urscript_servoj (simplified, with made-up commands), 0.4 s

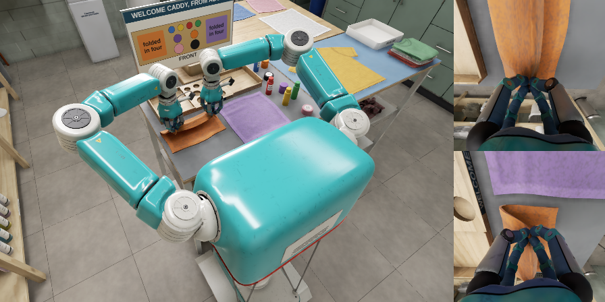R joints 111 34 -87 88 110 -82 -63, 461 -36 66, 1 0 -100, -72 69 -1, 2, tips 0 -8 123, 10 0 124, 0 7 123, -11 0 123. L joints 106 50 -85 100 -72 83 -64, 457 129 68, 0 -1 -100, -69 -72 1, 5, tips 0 8 123, 9 0 124, 0 -10 122, -10 0 124. Torso joints 327. Base. Camera -200 326 747, 52 -35 -78, -53 -85 2
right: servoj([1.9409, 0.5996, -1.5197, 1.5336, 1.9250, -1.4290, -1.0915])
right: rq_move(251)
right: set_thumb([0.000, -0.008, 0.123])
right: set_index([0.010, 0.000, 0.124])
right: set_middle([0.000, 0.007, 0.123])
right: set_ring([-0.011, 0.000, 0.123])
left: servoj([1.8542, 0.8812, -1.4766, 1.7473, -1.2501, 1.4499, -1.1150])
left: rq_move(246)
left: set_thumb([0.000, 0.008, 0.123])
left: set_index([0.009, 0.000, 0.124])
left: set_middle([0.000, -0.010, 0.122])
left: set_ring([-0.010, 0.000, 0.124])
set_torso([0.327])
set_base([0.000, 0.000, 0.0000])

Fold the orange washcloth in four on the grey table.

right: servoj([1.9170, 0.6209, -1.5296, 1.6745, 1.8877, -1.3755, -0.9855])
right: rq_move(255)
right: set_thumb([0.000, 0.025, 0.094])
right: set_index([-0.032, 0.000, 0.077])
right: set_middle([0.000, -0.033, 0.077])
right: set_ring([0.032, 0.000, 0.078])
left: servoj([1.8253, 0.9067, -1.4883, 1.8934, -1.2903, 1.3950, -1.0084])
left: rq_move(255)
left: set_thumb([0.000, -0.026, 0.094])
left: set_index([-0.031, 0.000, 0.079])
left: set_middle([0.000, 0.030, 0.080])
left: set_ring([0.031, 0.000, 0.079])
